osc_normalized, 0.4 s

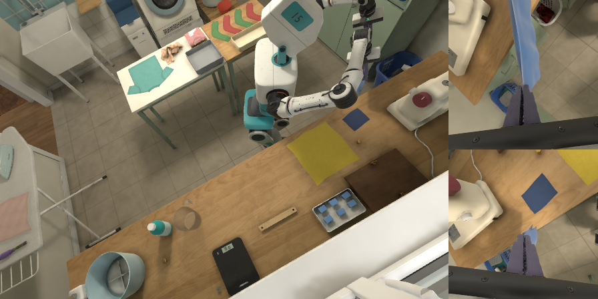R 493 -44 219, 36 -8 -93, -91 20 -37, 3. L 550 207 222, 36 -8 -93, -91 20 -37, 3. Base. Camera 3 -872 1230, -20 38 -90, 98 7 -18

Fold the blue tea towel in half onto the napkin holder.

[0.000, 0.000, 0.000, 0.000, 0.000, 0.000, 0.92, 0.002, -0.004, 0.002, 0.000, 0.000, 0.000, 0.91, 0.031, -0.006, -0.391]
